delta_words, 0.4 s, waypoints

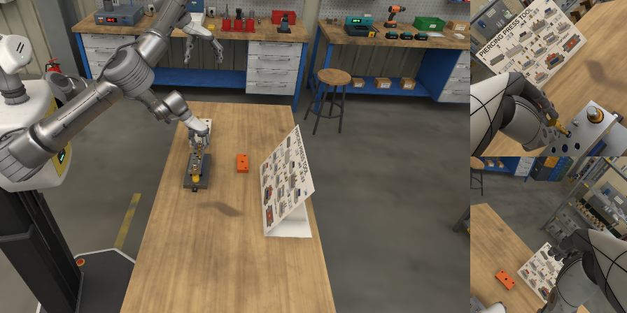R -107 458 1138, 0 100 0, 97 0 24, 104, tips 9 -10 133, 25 112 135, 7 113 135, -11 113 131. L -132 861 1124, 0 100 -1, -96 0 28, 8, tips 16 -37 134, 26 -64 136, 6 -60 135, -11 -46 60. Base. Camera 1031, 2 63 78, 100 -3 0

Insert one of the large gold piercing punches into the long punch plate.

R away 1t500500500 L down 27 away 1 tipnear 1 tipright 1 close 8t499493498i498507498m500500500r500501501 B500500500
